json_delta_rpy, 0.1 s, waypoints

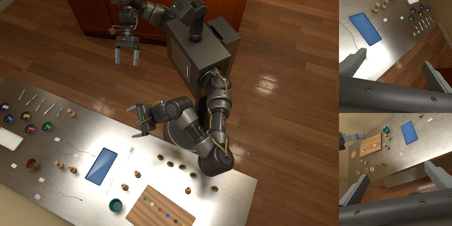R 401 -65 410, 45 61 -65, 56 -76 -33, 110. L 498 222 347, 63 -42 -65, -21 -90 38, 110. Base. Camera 510 713 1275, -17 -44 -88, -89 45 -4

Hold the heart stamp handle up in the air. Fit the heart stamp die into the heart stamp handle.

{"right": {"position": {"x": -0.5, "y": 0.3, "z": 0.2}}, "left": {"position": {"x": 0.0, "y": -0.3, "z": 0.5}}, "base": {"forward": 0.0, "left": 0.0, "turn_left": 14.8}}
